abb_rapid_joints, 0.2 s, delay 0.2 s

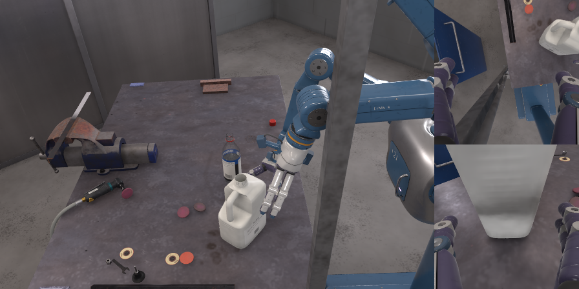R joints 124 21 111 103 -51 -82, 586 -139 967, 53 73 -42, 81 -59 0, 126, tips 0 -75 146, 12 74 147, -12 74 147. L joints 172 0 83 0 -68 77, 573 224 1338, 34 0 -94, -21 -97 -8, 126, tips 0 75 145, 12 -74 147, -12 -74 147. Torso joints 767. Camera 637 849 1970, 7 -78 -62, -100 -3 -8
T_ROB_R: MoveAbsJ [124.3,21.3,111.2,102.7,-51.3,-82.1], vmax, fine, tool0;
T_ROB_R: g_MoveTo 126.1;
T_ROB_R: Set_thumb [0.0,-75.0,145.5];
T_ROB_R: Set_index [11.5,73.8,146.7];
T_ROB_R: Set_middle [-11.5,73.8,146.7];
T_ROB_L: MoveAbsJ [171.8,0.0,83.0,0.0,-67.9,76.9], vmax, fine, tool0;
T_ROB_L: g_MoveTo 126.1;
T_ROB_L: Set_thumb [0.0,75.2,145.4];
T_ROB_L: Set_index [11.5,-74.1,146.5];
T_ROB_L: Set_middle [-11.5,-74.1,146.5];
Set_torso [767.1];

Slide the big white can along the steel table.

T_ROB_R: MoveAbsJ [119.8,11.9,106.2,110.2,-55.1,-79.6], vmax, fine, tool0;
T_ROB_R: Set_thumb [0.0,-74.9,145.6];
T_ROB_R: Set_index [11.5,73.6,146.8];
T_ROB_R: Set_middle [-11.5,73.6,146.8];
T_ROB_L: MoveAbsJ [171.9,0.0,83.0,0.0,-67.9,76.9], vmax, fine, tool0;
